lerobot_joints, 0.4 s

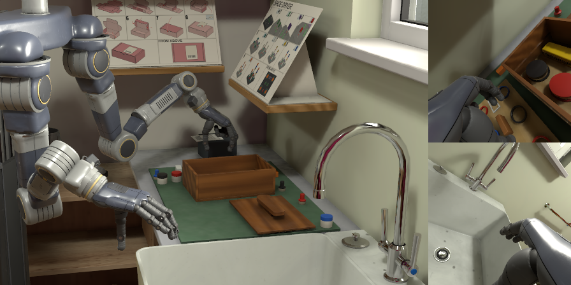R joints -87 12 138 130 36 -83 -47, 384 -327 991, 34 -1 -94, 94 1 34, 96, tips 15 -12 123, 21 106 124, 4 106 125, -13 107 122, -28 104 102. L joints 67 29 -13 89 31 -88 -36, 400 538 942, -1 -1 -100, -98 -19 1, 58, tips 15 -10 124, 24 -83 126, 6 -83 125, -10 -40 66, -21 -39 60. Torso joints 647. Base. Camera 721 -1601 1557, -15 95 -27, 99 16 1
{"right_j1.pos": -87.3, "right_j2.pos": 11.6, "right_j3.pos": 138.4, "right_j4.pos": 129.7, "right_j5.pos": 35.9, "right_j6.pos": -82.9, "right_j7.pos": -46.7, "right_grip.pos": 100, "right_thumb_x.pos": 15.0, "right_thumb_y.pos": -12.0, "right_thumb_z.pos": 123.1, "right_index_x.pos": 21.1, "right_index_y.pos": 105.7, "right_index_z.pos": 124.2, "right_middle_x.pos": 4.0, "right_middle_y.pos": 106.3, "right_middle_z.pos": 125.3, "right_ring_x.pos": -12.5, "right_ring_y.pos": 106.7, "right_ring_z.pos": 121.6, "right_little_x.pos": -28.1, "right_little_y.pos": 104.4, "right_little_z.pos": 102.2, "left_j1.pos": 67.0, "left_j2.pos": 28.9, "left_j3.pos": -13.0, "left_j4.pos": 89.1, "left_j5.pos": 30.6, "left_j6.pos": -88.4, "left_j7.pos": -36.1, "left_grip.pos": 60, "left_thumb_x.pos": 14.8, "left_thumb_y.pos": -10.4, "left_thumb_z.pos": 124.2, "left_index_x.pos": 23.6, "left_index_y.pos": -83.1, "left_index_z.pos": 125.6, "left_middle_x.pos": 6.3, "left_middle_y.pos": -83.0, "left_middle_z.pos": 125.2, "left_ring_x.pos": -9.7, "left_ring_y.pos": -40.2, "left_ring_z.pos": 66.4, "left_little_x.pos": -21.3, "left_little_y.pos": -39.4, "left_little_z.pos": 59.8, "t1.pos": 646.8, "forward.pos": 0.0, "left.pos": 0.0, "turn_left.pos": 0.0}

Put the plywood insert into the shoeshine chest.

{"right_j1.pos": -87.3, "right_j2.pos": 11.7, "right_j3.pos": 138.5, "right_j4.pos": 129.8, "right_j5.pos": 35.9, "right_j6.pos": -82.9, "right_j7.pos": -46.7, "right_grip.pos": 100, "right_thumb_x.pos": 14.9, "right_thumb_y.pos": -12.0, "right_thumb_z.pos": 123.1, "right_index_x.pos": 21.1, "right_index_y.pos": 105.6, "right_index_z.pos": 124.2, "right_middle_x.pos": 3.9, "right_middle_y.pos": 106.3, "right_middle_z.pos": 125.3, "right_ring_x.pos": -12.6, "right_ring_y.pos": 106.7, "right_ring_z.pos": 121.6, "right_little_x.pos": -28.2, "right_little_y.pos": 104.3, "right_little_z.pos": 102.2, "left_j1.pos": 65.7, "left_j2.pos": 28.5, "left_j3.pos": -11.6, "left_j4.pos": 80.8, "left_j5.pos": 25.2, "left_j6.pos": -76.8, "left_j7.pos": -31.2, "left_grip.pos": 60, "left_thumb_x.pos": 14.9, "left_thumb_y.pos": -10.5, "left_thumb_z.pos": 124.3, "left_index_x.pos": 23.6, "left_index_y.pos": -82.8, "left_index_z.pos": 125.5, "left_middle_x.pos": 6.2, "left_middle_y.pos": -83.1, "left_middle_z.pos": 125.2, "left_ring_x.pos": -10.5, "left_ring_y.pos": -40.2, "left_ring_z.pos": 65.9, "left_little_x.pos": -21.1, "left_little_y.pos": -39.4, "left_little_z.pos": 59.8, "t1.pos": 646.8, "forward.pos": 0.1, "left.pos": 0.1, "turn_left.pos": 0.0}
